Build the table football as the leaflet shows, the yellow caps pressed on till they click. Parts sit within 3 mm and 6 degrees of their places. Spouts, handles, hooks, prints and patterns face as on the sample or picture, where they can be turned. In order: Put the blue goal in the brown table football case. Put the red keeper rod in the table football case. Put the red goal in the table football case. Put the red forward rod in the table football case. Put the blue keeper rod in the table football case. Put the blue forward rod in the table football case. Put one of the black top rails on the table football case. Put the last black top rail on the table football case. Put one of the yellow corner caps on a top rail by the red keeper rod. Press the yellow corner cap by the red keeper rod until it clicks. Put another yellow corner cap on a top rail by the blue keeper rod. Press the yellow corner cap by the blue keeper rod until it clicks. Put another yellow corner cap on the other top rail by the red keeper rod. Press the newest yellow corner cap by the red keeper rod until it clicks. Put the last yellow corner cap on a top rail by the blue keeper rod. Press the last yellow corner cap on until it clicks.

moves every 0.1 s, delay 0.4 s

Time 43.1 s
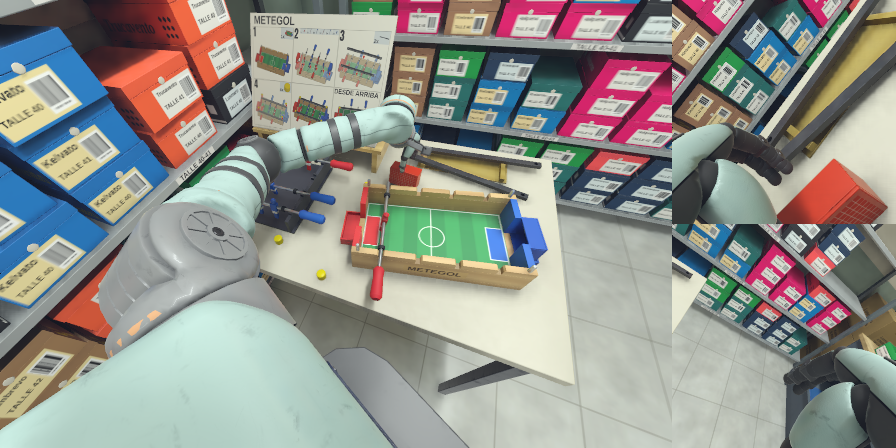C553 R618555267500600500574500567081t513490603i518589604m503590605e604505176 L538619388500600501446500416050t512492604i518430606m503429605e454576346 E548549

Lt500496500i500506500m500505500
Li500506500m500505500
Lt500496500i500507500m500505500
Lt500501500i500507500m500506500
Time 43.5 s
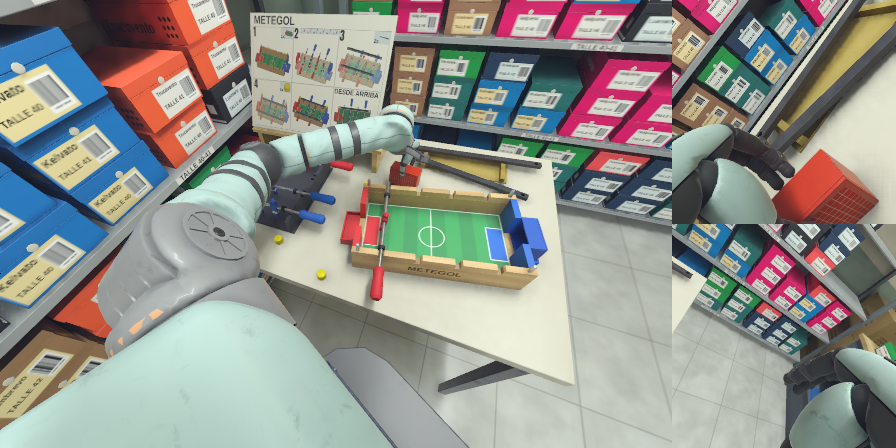C553 R618555267500600500574500567081t513490603i518589604m503590605e604505175 L538622388500600501446500416037t513485604i518435606m503436605e454577345 E548549

Lt500498499i500503499m500501499
Lt500492499i500504499m500501499
L499497499t501486498i499505498
L499491499m500502499
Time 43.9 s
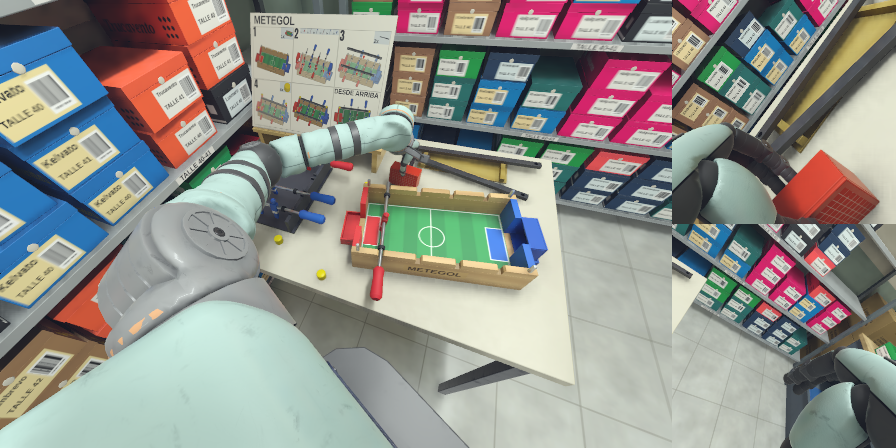C553 R618555267500600500574500567081t513490603i518589604m503590605e604505176 L538622388500600501446500416031t513483605i518441606m503440606e454577345 E548549

L499482499t501488498i499508498m500504499
L499468498500501500500i500509498m500505499
L497457496500502499500
L491453491500506499500
